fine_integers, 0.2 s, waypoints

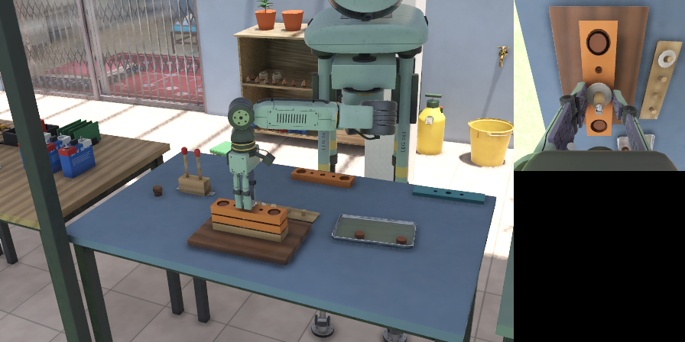R 673 -289 126, 0 0 -100, -98 22 0, 40. Base. Camera 1984 62 826, -88 -22 -42, -21 98 -6
67304,-28873,12647,19585,-24533,-47,3969,0,0,0

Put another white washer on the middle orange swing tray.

67304,-28884,11732,19581,-24531,-14,5484,-13,-6,0
